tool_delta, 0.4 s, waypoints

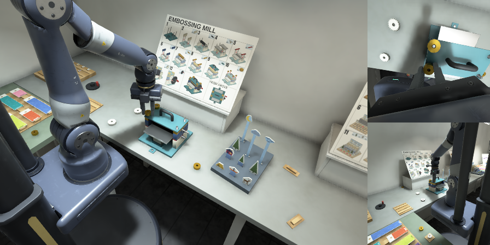R -113 586 716, 0 100 1, 100 0 -8, 25. Base. Camera 702, 3 66 75, 100 -5 0

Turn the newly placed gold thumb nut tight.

R500499500501500603490 B500500500
